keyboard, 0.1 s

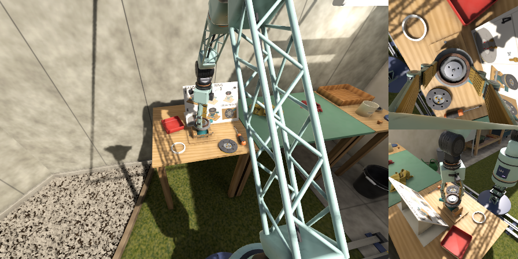R 51 636 796, 0 100 0, 32 0 95, 92. Base. Camera 778, 0 67 74, 100 0 0

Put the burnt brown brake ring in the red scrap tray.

> a4 r7 w1 x9
